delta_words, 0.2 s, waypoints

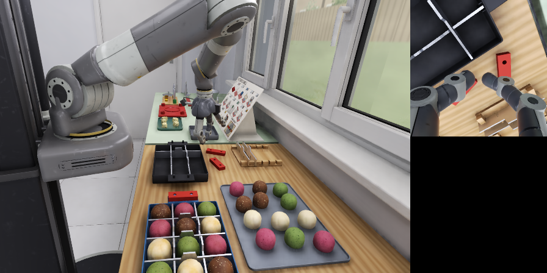R 17 366 914, 5 99 11, 45 -12 89, 9, tips 0 -17 176, 30 125 157, 0 15 178, -30 125 157. Base. Camera 462, 2 37 93, 100 -5 0

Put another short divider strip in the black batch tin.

R right 50 away 7 cw 17 open 1t500500500i500501500m500500500r500500501
